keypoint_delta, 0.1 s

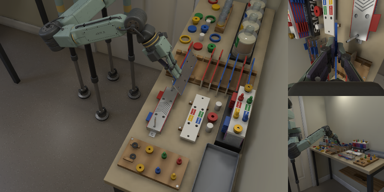R 112 766 719, 59 77 -25, -71 64 30, 4. Base. Camera 889, -1 78 62, 100 1 0

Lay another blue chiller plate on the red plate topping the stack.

R469514481520473491530472487 B500500500
